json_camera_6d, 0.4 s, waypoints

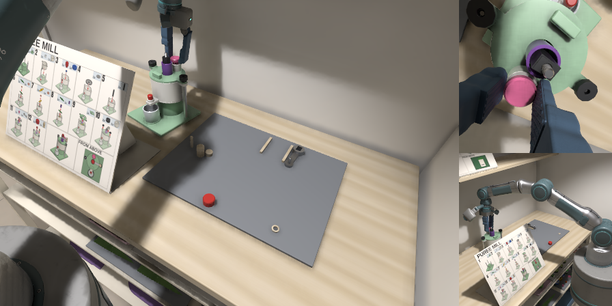R -182 -300 844, -13 71 69, -94 -31 13, 31. Base. Camera 546, 6 -73 -68
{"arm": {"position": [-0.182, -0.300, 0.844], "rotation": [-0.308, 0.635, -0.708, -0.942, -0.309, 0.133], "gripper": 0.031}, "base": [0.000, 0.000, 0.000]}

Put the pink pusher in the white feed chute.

{"arm": {"position": [-0.183, -0.295, 0.848], "rotation": [-0.317, 0.633, -0.707, -0.939, -0.314, 0.139], "gripper": 0.046}, "base": [0.000, 0.000, 0.000]}
